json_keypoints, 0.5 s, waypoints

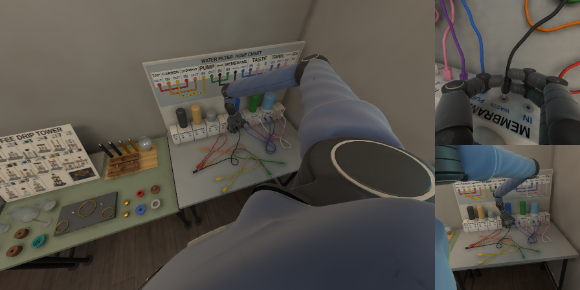R 704 -642 54, -7 -30 -95, 18 93 -31, 7, tips 0 -17 158, 15 10 160, -15 15 160. Base. Head -34 52. Camera 119 -52 903, 51 -35 -79, -57 -82 0
{"arm": {"points": [712.2, -605.4, 168.2, 701.7, -654.1, 58.2, 706.7, -628.9, 49.9], "thumb": [0.0, -17.4, 158.5], "index": [15.2, 9.7, 160.0], "middle": [-15.2, 14.7, 159.8]}, "base": [0.0, 0.0, 0.000], "head": [-0.601, 0.901]}

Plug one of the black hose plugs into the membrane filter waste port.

{"arm": {"points": [724.8, -609.4, 168.2, 715.1, -654.9, 57.2, 718.7, -636.3, 51.0], "thumb": [0.0, -7.1, 152.4], "index": [15.2, 0.6, 155.0], "middle": [-15.2, 5.6, 155.6]}, "base": [-0.1, 0.0, 0.000]}
